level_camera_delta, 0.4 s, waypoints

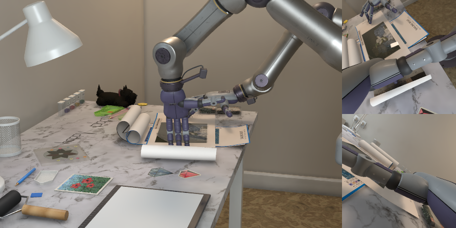R 114 558 1915, -43 90 3, -90 -44 8, 99, tips 134 1 35, 29 116 137, 6 116 138, -21 151 116. L 32 491 1504, 7 85 -53, -4 -53 -85, 82, tips 134 0 35, 28 -115 137, 6 -82 138, -18 -116 134. Camera 1284, 0 26 96, 100 0 0

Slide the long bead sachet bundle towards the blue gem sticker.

R502507499499500497496t500500500i500499501m500493503r500500500 L498501477499494500500t500500500i500500500m500500500r501501500
